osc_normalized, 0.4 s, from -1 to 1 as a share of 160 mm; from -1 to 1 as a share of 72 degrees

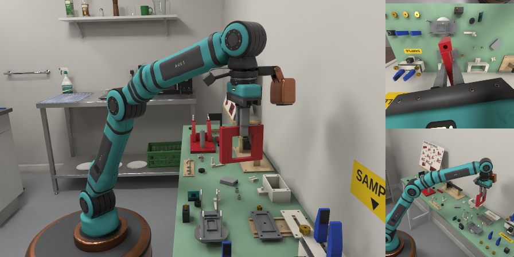R 751 -452 279, 0 -1 -100, -40 91 0, 13. Camera 761 -1205 490, -17 95 -26, 98 17 -3

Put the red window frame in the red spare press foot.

[-0.189, 0.678, 0.002, 0.002, -0.002, 0.302, 1.00]
